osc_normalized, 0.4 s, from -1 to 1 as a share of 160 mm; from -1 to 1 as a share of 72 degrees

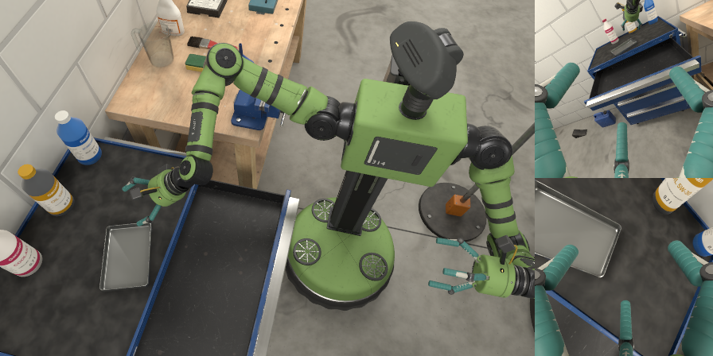R 383 -654 1092, 25 -72 -64, -29 -69 67, 102. L 412 93 1196, 0 -100 -7, -100 0 3, 102. Camera 753 -216 2014, -50 -11 -86, -23 97 1

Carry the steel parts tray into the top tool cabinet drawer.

[-0.001, -0.001, -0.008, 0.000, 0.000, 0.000, -1.00, 0.001, 0.000, -0.010, 0.000, 0.000, 0.000, -1.00]
